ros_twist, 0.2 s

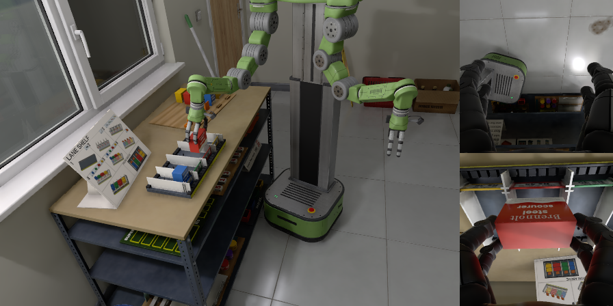R 648 -226 162, 3 -18 -98, 95 30 -2, 92, tips 18 -55 147, 18 53 147, -18 53 147, -18 -55 147. L 213 529 88, 0 0 -100, 97 26 0, 126, tips 18 74 147, 18 -74 147, -18 -74 147, -18 74 147. Base. Camera 1583 781 957, -62 -55 -56, -60 79 -10

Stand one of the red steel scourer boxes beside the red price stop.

right_twist: {linear: {x: 0.006, y: 0.010, z: -0.042}, angular: {x: 0.00, y: 0.00, z: 0.00}}
right_gripper: {position: 0.077}
right_thumb: {thumb_x: 0.000, thumb_y: 0.000, thumb_z: 0.000}
right_index: {index_x: 0.000, index_y: 0.000, index_z: 0.000}
right_middle: {middle_x: 0.000, middle_y: 0.000, middle_z: 0.000}
right_ring: {ring_x: 0.000, ring_y: 0.000, ring_z: 0.000}
left_twist: {linear: {x: 0.000, y: 0.000, z: 0.000}, angular: {x: 0.00, y: 0.00, z: 0.00}}
left_gripper: {position: 0.126}
left_thumb: {thumb_x: 0.000, thumb_y: 0.000, thumb_z: 0.000}
left_index: {index_x: 0.000, index_y: 0.000, index_z: 0.000}
left_middle: {middle_x: 0.000, middle_y: 0.000, middle_z: 0.000}
left_ring: {ring_x: 0.000, ring_y: 0.000, ring_z: 0.000}
cmd_vel: {linear: {x: 0.000, y: 0.000}, angular: {z: 0.00}}
